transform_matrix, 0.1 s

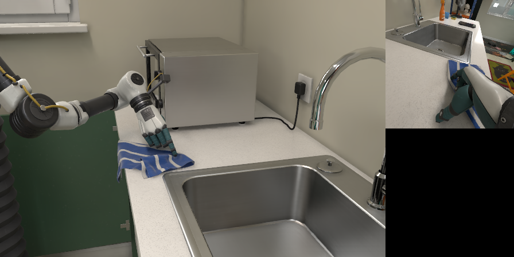R 362 -590 924, 31 -32 -90, -71 -70 0, 67, tips 15 -12 123, 15 97 126, 6 43 74, -10 41 66, -22 39 60. Camera -503 -1185 1377, 80 48 -35, 51 -86 0
matrix: 0.631 -0.713 0.307 0.362 -0.639 -0.702 -0.315 -0.590 0.440 0.003 -0.898 0.924; gripper: 0.067; thumb: 0.015 -0.012 0.123; index: 0.015 0.097 0.126; middle: 0.006 0.043 0.074; ring: -0.010 0.041 0.066; little: -0.022 0.039 0.060

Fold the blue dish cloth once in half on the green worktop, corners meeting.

matrix: 0.631 -0.710 0.313 0.364 -0.640 -0.704 -0.308 -0.591 0.439 -0.006 -0.899 0.921; gripper: 0.066; index: 0.015 0.096 0.126; ring: -0.010 0.041 0.065; little: -0.021 0.039 0.059
